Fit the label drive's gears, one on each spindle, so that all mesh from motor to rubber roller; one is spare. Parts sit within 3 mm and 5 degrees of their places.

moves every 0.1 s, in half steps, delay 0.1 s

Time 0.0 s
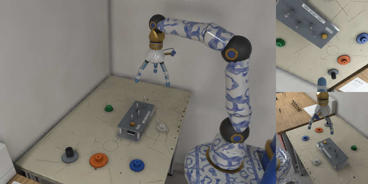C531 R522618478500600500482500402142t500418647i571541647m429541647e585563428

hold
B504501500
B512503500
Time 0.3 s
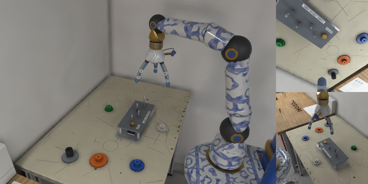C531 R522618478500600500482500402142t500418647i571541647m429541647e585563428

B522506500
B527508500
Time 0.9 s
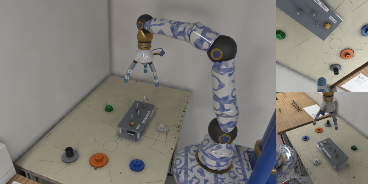C531 R509619477500600500482500402142t500418647i571541647m429541647e573563427

hold
hold
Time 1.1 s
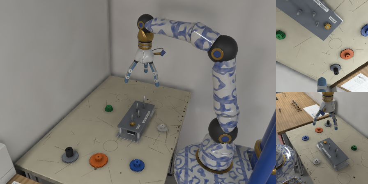C531 R509618477500600500482500402142t500418647i571541647m429541647e573563427

hold
hold
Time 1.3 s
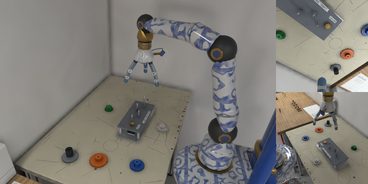C531 R509618477500600500482500402142t500418647i571541647m429541647e573563427

hold
R499512488t500502500i498499500m502499500
R499526474t500508500i493496500m507496500
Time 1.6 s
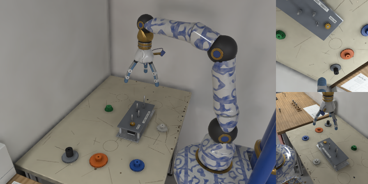C531 R509619477500600500481500402142t500418647i571541647m429541647e574562427

R499544457t500512500i490494500m510494500
R499558444500498500500t500511500i491495500m509495500
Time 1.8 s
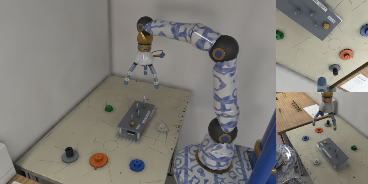C531 R509621474500600500482500402141t500421647i568539647m432539647e575562426

R497568434t500508500i491495500m509495500
R496572429t500506500i491495500m509495500
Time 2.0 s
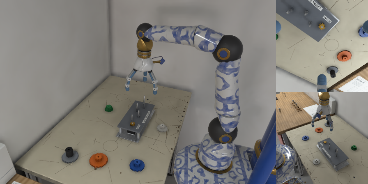C531 R509627469500600500482500402125t500430647i561535647m439535647e578562425

R498574428t500505500i491495500m509495500
R498572428500498500500t500505500i491495500m509495500
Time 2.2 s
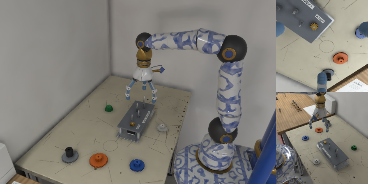C531 R508637459500600500482500402111t500435647i554531647m446531647e581561423

R498572428t500507500i491495500m509495500
R498574428t500508500i491494500m509494500
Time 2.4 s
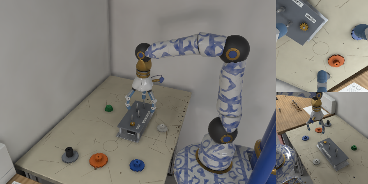C531 R508645452500600500483500401102t500438647i549529647m451529647e581561423

R498574428498498501500t500508500i491494500m509494500
R498574428t500508500i490494500m510494500
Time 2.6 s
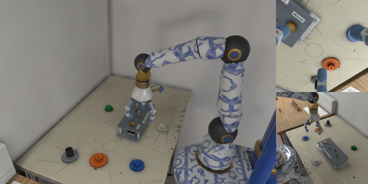C531 R508653444501600500483501401089t500443647i544525647m456525647e580561422

R498574428t500508500i490494500m510494500
R498572428t500508500i494497500m506497500
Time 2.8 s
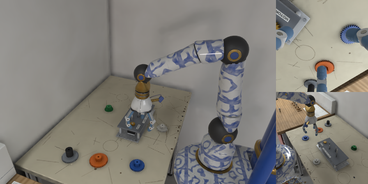C531 R508661436500600500484500401077t500448647i538522647m462522647e578561421

R497570431500498500500t500510500i495497500m505497500
R497566434t500512500i496498500m504498500
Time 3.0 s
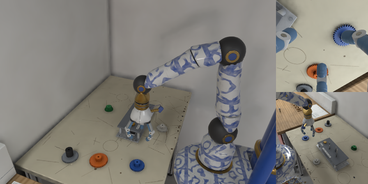C531 R508669429500600500484500401068t500453647i534519647m466519647e574562419

R498558442t500503499i493496498m507497498
R499548454t500512497i482490494m518490494
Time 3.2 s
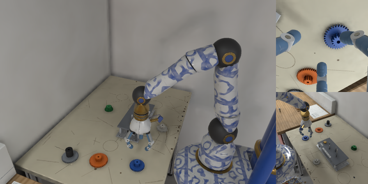C531 R507676422501600501485501401059t500461647i532518647m468518647e570563418

R498534467t500502500i499500500m501499500
R498522477498498501500t500509498i494497498m506496498
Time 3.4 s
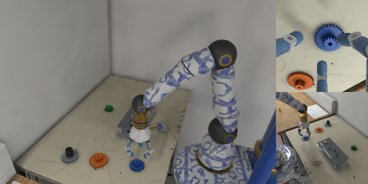C531 R507680418501600501485501401050t500462646i526515645m474515645e568563417

R499512488t500498501i509505502m491505502
Rt500499501
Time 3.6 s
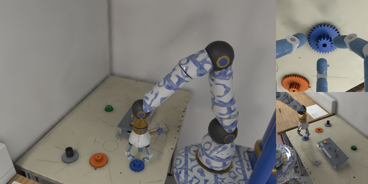C531 R507683415501600500485500401042t500467645i524514645m476513645e566564416

Ri507504502m493504502
R500498500
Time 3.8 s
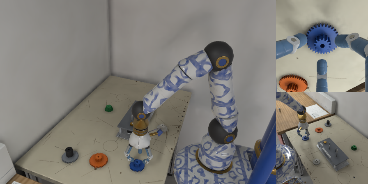C531 R507683415500600500485500401052t500465646i529517646m471517646e566564416

R500500500t500503500i498499501m502499501
R496510498t500505500i496498500m504498500
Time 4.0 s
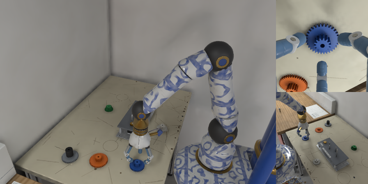C531 R507683415500600500485500401054t500465647i530518646m470517646e566564416

R492520496t500505500
R489526495t500505500i495497500m505497500
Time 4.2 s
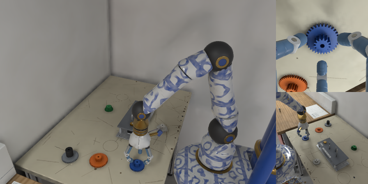C531 R507684415500600500485500401048t500468647i528516647m472516647e564565415

R493526497t500505500i496497500
R497522500t500505500i496497500m504498500
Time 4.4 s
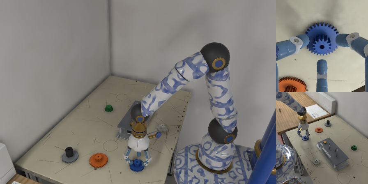C531 R506687414501600500486500401043t500471647i526515647m474515647e561566415

R500514500t500505500i496497500m505497500
R500506500t500505500i495498500
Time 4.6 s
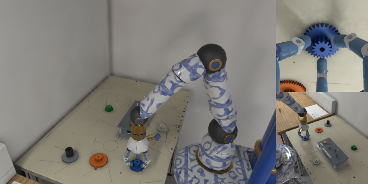C531 R505689414501600500485500401037t500474647i523513647m476514647e560566415

R500502500t500505500i495498500m504497500
Rt500505500i495498500m505497500
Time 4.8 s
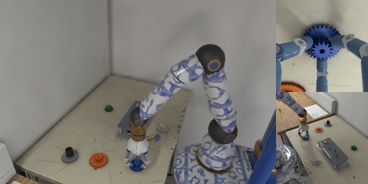C531 R505690414500600500485500401032t500477647i521512647m479512647e560567415

Rt500501500i500499500
Rt500503498i496498498m504498498
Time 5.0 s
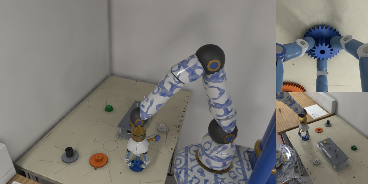C531 R505690414500600500485500401029t500479647i520512647m480511647e560567415

Rt500506497i492495496m507496496
Rt500507497i491495496m507496496
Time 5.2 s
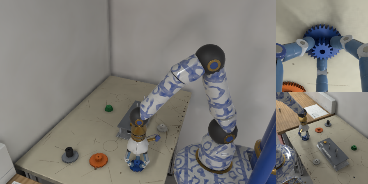C531 R505690414500600500485500401028t500479647i520511647m481511647e560567415

hold
R500496500i493496497
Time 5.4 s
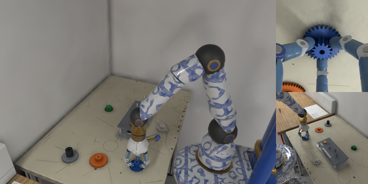C531 R505690414500600500485500401027t500479646i518511646m481511646e559567415

R500482500m507495497
R499464506
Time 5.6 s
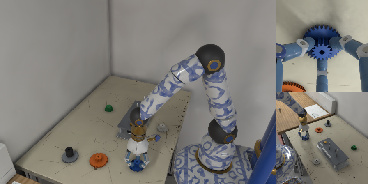C531 R505689414500600500485500401027t500479646i519511646m481511646e561566415

R497448524500498500500
R495438545t500507497m508495496
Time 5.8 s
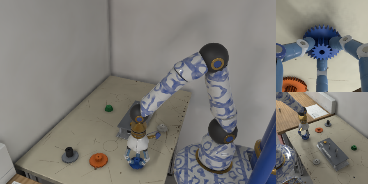C531 R505683416500600500486500401027t500479646i519511646m481511646e564565416

R492442567500498500500t500508497i491495496m509494496
R490452586i490495496m510493495
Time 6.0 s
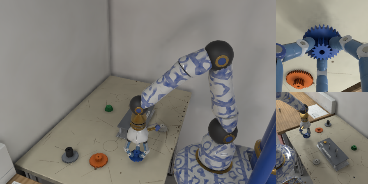C531 R504677423500600500487500401027t500480646i518511646m481511646e568563418

R488462597t500509496i490494495
R488468600502498499500
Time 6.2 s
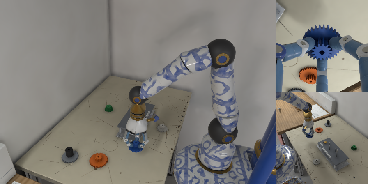C531 R503674430500600499487500401026t500480646i518511646m481511646e569563419

R488470600
R488472600
